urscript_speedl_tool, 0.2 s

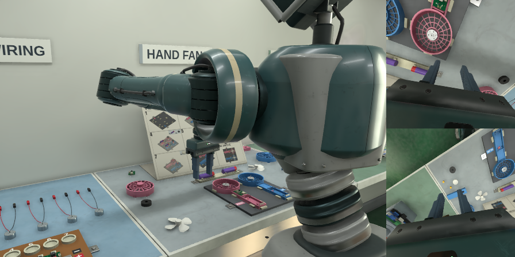R 468 186 1060, 0 100 0, -95 0 -31, 32. L 35 355 948, 0 100 1, -74 1 -67, 50. Base. Camera 417, 0 21 98, 100 -1 0

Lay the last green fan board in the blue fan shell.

speedl(in_tool([0.000, 0.000, 0.000, 0.00, 0.00, 0.00]), a=5) # right
rq_move(181) # right
speedl(in_tool([-0.163, 0.168, -0.001, 0.00, -0.01, 0.37]), a=5) # left
rq_move(139) # left
set_base([0.000, 0.000, 0.00])
